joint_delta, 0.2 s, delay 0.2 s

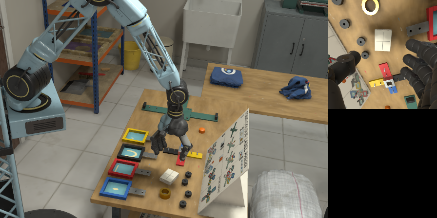R joints 38 33 9 117 -10 31 -146, 558 -292 154, 0 0 -100, -57 82 0, 79, tips 0 -53 176, 30 50 178, 0 50 178, -30 50 178. Torso joints 610. Base. Camera -27 -1409 1117, 37 77 -52, 92 -39 7

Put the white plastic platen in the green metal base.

R502497502500500504500500t500500500i500500500m500500500r500500500 T458 B500500500
